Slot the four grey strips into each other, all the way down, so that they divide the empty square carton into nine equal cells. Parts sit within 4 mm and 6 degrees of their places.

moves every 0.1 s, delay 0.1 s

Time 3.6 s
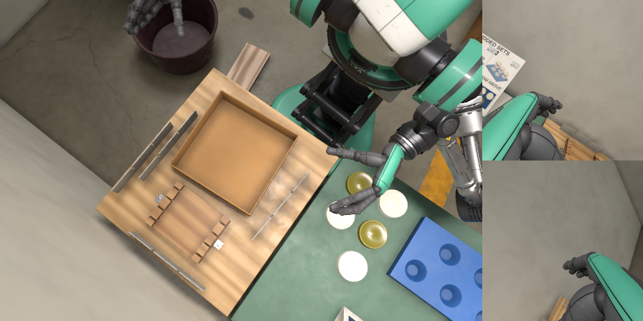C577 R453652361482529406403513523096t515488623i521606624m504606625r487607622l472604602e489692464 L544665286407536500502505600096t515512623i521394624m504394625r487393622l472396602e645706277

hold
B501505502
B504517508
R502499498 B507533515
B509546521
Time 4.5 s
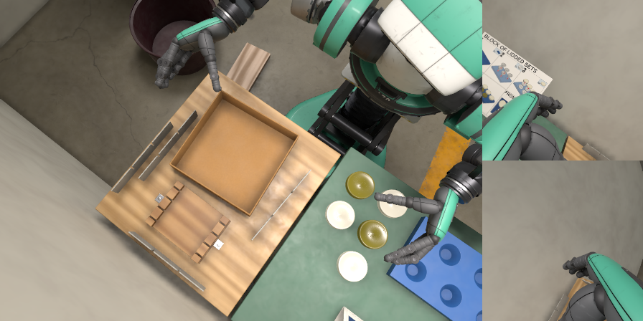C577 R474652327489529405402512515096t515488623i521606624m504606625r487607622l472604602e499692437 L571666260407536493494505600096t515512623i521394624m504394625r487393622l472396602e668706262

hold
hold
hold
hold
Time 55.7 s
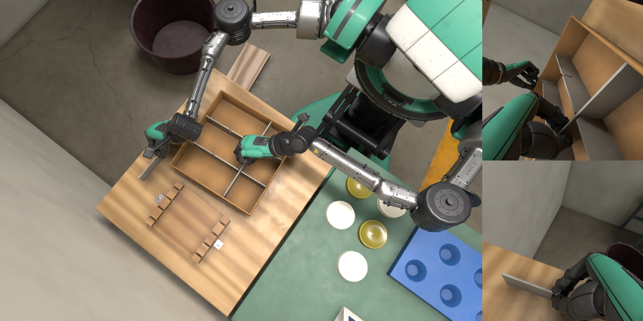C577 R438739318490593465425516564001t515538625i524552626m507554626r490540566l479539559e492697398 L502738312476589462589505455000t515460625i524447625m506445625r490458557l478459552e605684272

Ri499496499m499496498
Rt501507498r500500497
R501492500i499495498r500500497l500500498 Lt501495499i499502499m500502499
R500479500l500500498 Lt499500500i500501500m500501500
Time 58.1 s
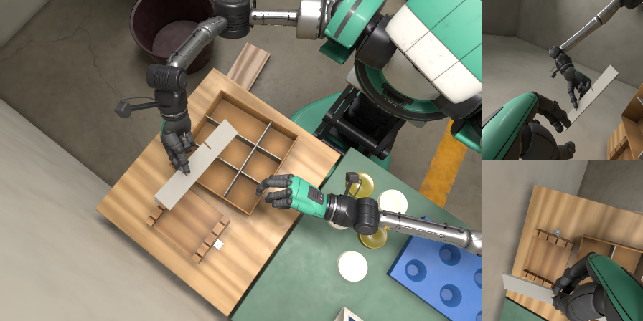C577 R465693296538538416457588520000t515539624i524552626m506554625r490542557l478541552e492692399 L513692280417555494550569448021t515471624i524435625m507435625r491460566l479461559e646676255

R518491486486498488500 L512473473506506517500
R519491485486498487500 L511473472506506517500
R518491485486498487500 L506475476505506517500
R518491485486498488500 L497475485505505516500e486507499
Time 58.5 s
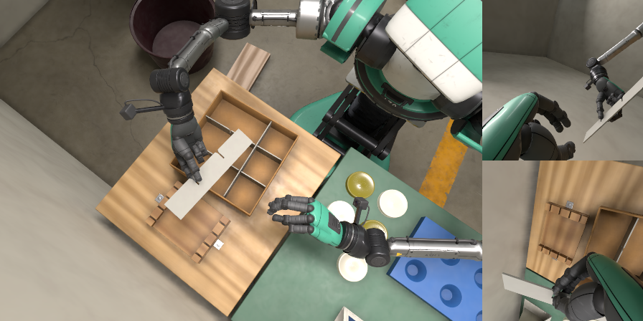C577 R473689289545512412473596500000t515539624i524552626m506554625r490542557l478541552e492695401 L516679268406533505527583452021t515471624i524435625m507435625r491460566l479461559e650671256

R518491486486499488500 L488481496504504512500
R519492486486499488500 L483490507502502507500
R519492486486498488500 L485497510
R519491485486498488500t500507498i498495498r499501500 L492499506
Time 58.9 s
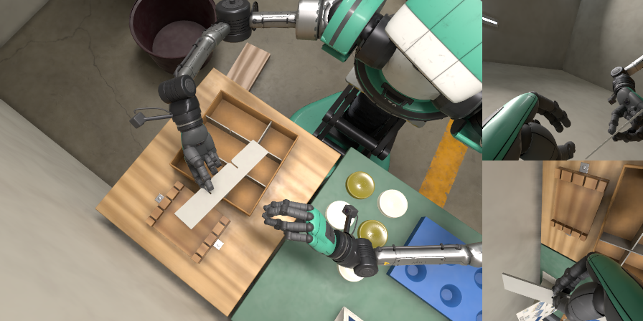C577 R481684283546486413491597480000t515539624i524552626m506554625r490542557l478541552e493700402 L511672268402519512511588455021t515471624i524435625m507435625r491460566l479461559e643674256

R519491484486498488500
R520491485486498488500
R518492486487499489500e503512496 L501500501
R515493489489499491500
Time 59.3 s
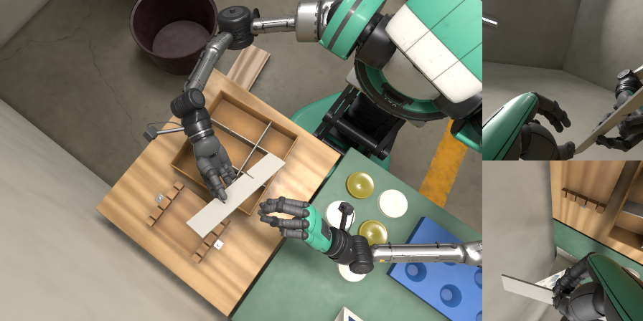C577 R489679277544461419508591460000t514539625i523552626m506554625r490542557l478541552e494706400 L510672269402518511511588455021t515471624i524435625m507435625r491460566l479461559e642674256

R510495493493499494500
R505498497497500497500
R501499499
hold
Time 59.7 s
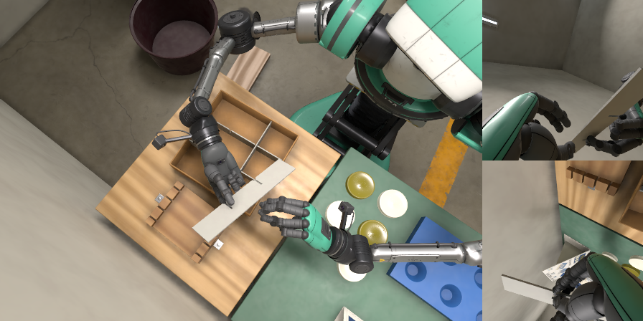C577 R493677274541451423515587453000t514539625i523552626m506554625r490542557l478541552e495709399 L510672269402518511511588455021t515471624i524435625m507435625r491460566l479461559e642674256

hold
hold
hold
R502500500
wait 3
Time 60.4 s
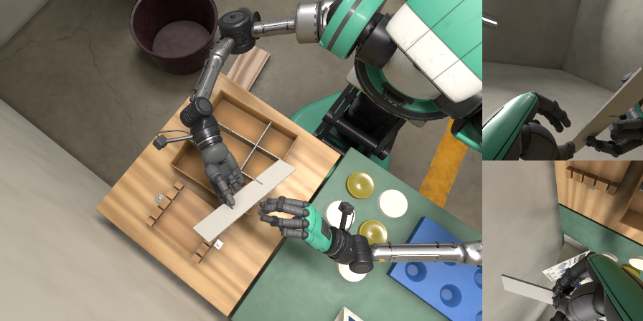C577 R493677274541451423515587453000t514539625i523552626m506554625r490542557l478541552e495709399 L510672269402518511511588455021t515471624i524435625m507435625r491460566l479461559e642674256

L497501505498500501500
L493503509495501502500
L489505511
L488506511
L488507511
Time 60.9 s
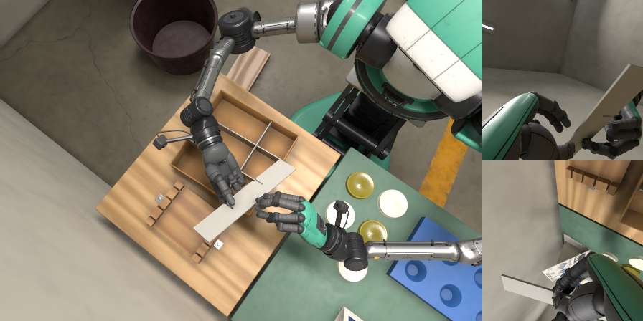C577 R493677274541451423515587453000t514539625i523552626m506554625r490542557l478541552e495709399 L507673272402517511509586451021t515471624i524435625m507435625r491460566l479461559e639675256

L489506509
L493504505
L498501502
hold
